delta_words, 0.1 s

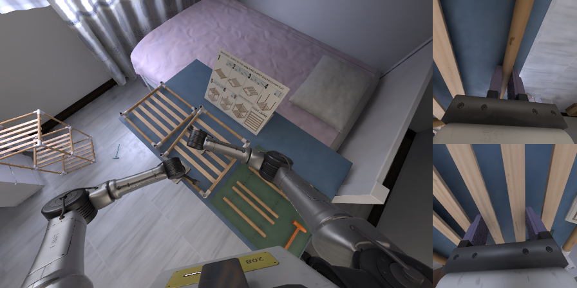R -46 721 272, 20 95 22, 63 -30 72, 70. L -176 769 123, 0 100 0, -66 0 -75, 14. Base. Camera 784, 0 93 36, 100 0 0

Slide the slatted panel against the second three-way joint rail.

R right 2 down 1 near 1 tipnear 1 tipleft 1 close 10 L right 1 tipaway 0 close 14 B500500500
